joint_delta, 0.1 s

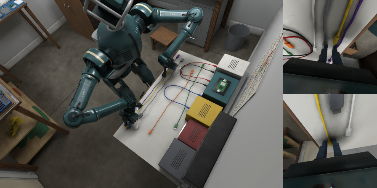R joints 93 71 -123 136 -122 94 -21, 289 -362 15, 1 -46 -89, 100 3 0, 19. L joints 95 23 -120 126 -98 92 14, 293 167 15, 1 46 -89, -100 -1 -1, 16. Torso joints 344. Base. Camera 671 -477 982, -40 31 -86, 80 59 -15

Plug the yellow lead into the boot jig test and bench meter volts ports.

R498499499498498497501499 L497493502502504500508501
